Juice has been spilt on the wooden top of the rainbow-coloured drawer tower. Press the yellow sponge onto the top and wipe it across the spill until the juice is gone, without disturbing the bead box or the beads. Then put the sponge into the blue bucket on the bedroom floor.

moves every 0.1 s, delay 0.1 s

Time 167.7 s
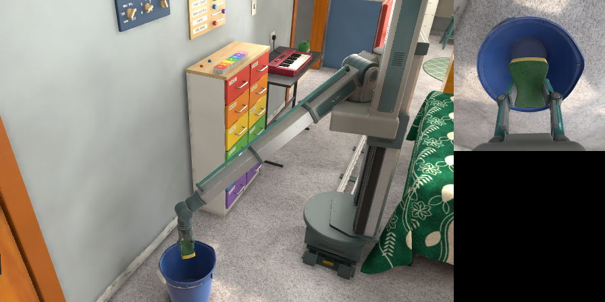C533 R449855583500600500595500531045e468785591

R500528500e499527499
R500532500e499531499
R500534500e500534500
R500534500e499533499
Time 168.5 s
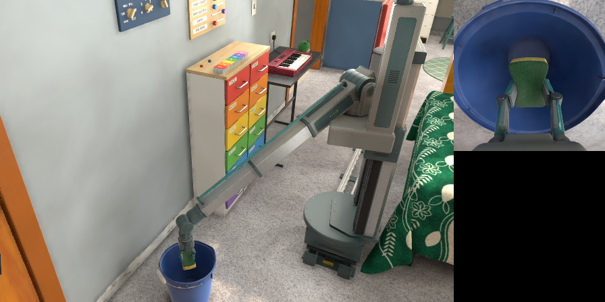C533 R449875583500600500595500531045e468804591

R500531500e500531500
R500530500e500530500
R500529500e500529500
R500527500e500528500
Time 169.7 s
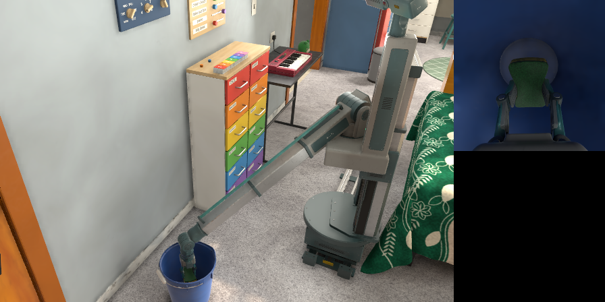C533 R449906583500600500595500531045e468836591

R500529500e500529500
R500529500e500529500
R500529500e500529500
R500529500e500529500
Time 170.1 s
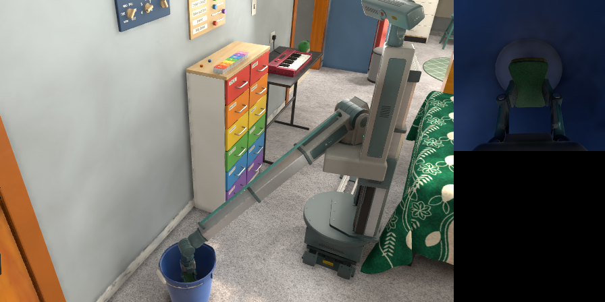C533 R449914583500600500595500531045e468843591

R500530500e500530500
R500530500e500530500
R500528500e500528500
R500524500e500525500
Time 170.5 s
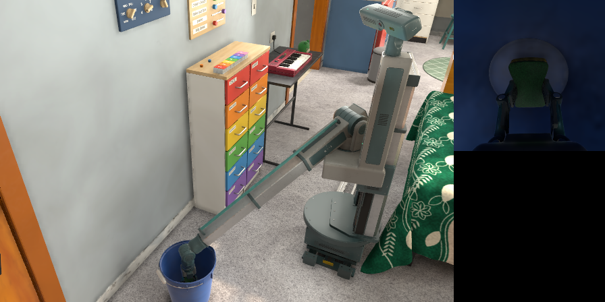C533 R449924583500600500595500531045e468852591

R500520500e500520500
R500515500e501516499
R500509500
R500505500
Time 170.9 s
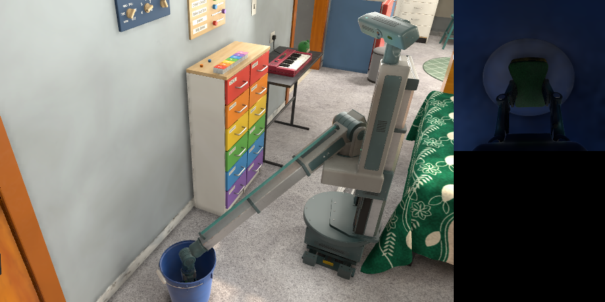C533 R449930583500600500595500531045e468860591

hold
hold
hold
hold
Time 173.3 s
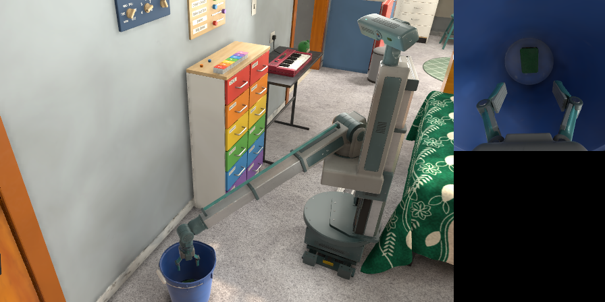C533 R449883583500600500595500531084e470817592

R500431500
R500432500
R500438500
R500450500
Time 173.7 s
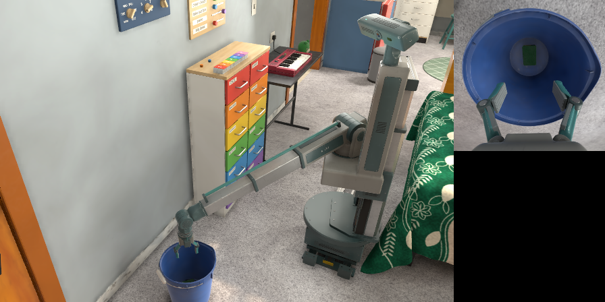C533 R449861583500600500595500531084e471797593

R500465500
R500481500
hold
hold
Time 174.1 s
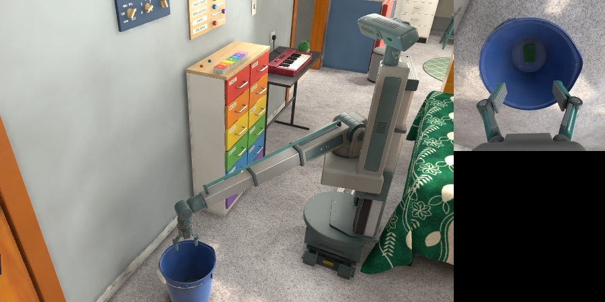C533 R449852583500600500595500531084e471790593

hold
hold
hold
hold
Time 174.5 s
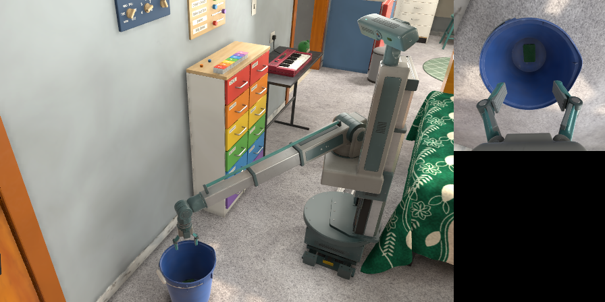C533 R449852583500600500595500531084e471789593

hold
hold
hold
hold
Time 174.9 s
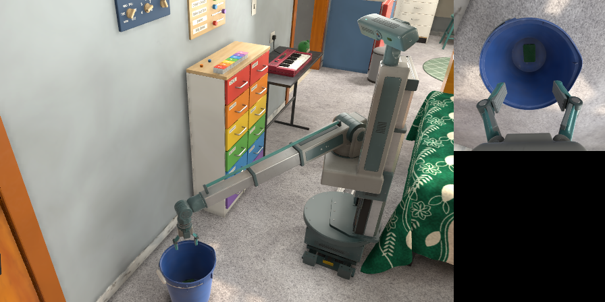C533 R449852583500600500595500531084e471789593

hold
hold
hold
hold
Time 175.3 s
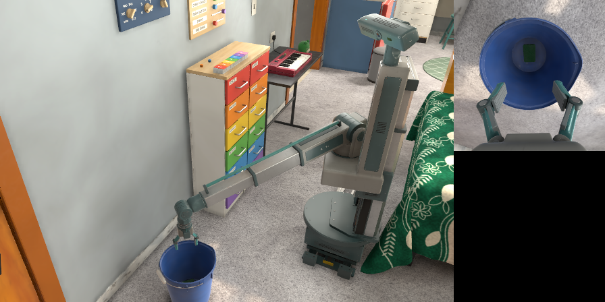C533 R449852583500600500595500531084e471789593

hold
hold
hold
hold
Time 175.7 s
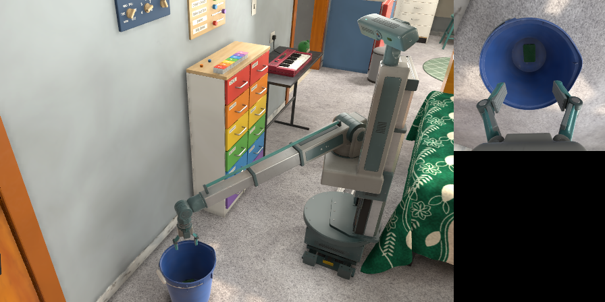C533 R449852583500600500595500531084e471789593

done
